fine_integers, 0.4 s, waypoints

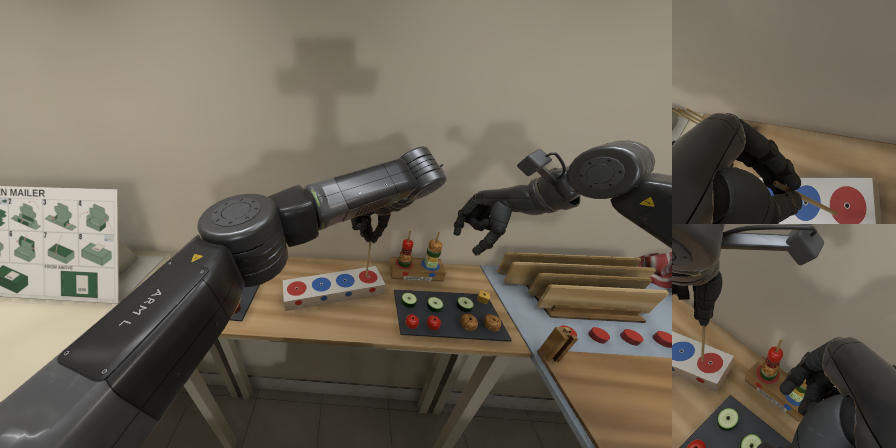R 539 -182 243, -11 33 -94, 94 34 1, 31, tips 15 15 124, 15 78 125, 6 43 75, -10 40 67, -21 39 59. L 606 9 181, 0 0 -100, -62 -78 0, 0, tips 15 -39 125, 21 -54 125, 6 -49 125, -10 -41 59, -21 -40 54. Base. Camera 91 12 542, 83 14 -54, 16 -99 0
53944,-18191,24280,-16283,-23286,-2988,3065,1510,1502,12439,1539,7784,12541,609,4350,7472,-984,4017,6662,-2098,3940,5937,60567,897,18139,29660,-10325,20,0,1477,-3920,12463,2149,-5358,12494,643,-4949,12474,-991,-4069,5915,-2147,-4027,5373,0,0,0

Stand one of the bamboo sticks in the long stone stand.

53937,-18247,24248,-16280,-23279,-2996,3097,1523,1451,12405,1541,7804,12543,610,4393,7448,-988,4020,6684,-2133,3933,5988,60875,714,17972,29653,-10329,18,0,1499,-4123,12415,2129,-5209,12444,640,-4915,12458,-1006,-4051,5893,-2102,-4000,5404,-2,-13,-3
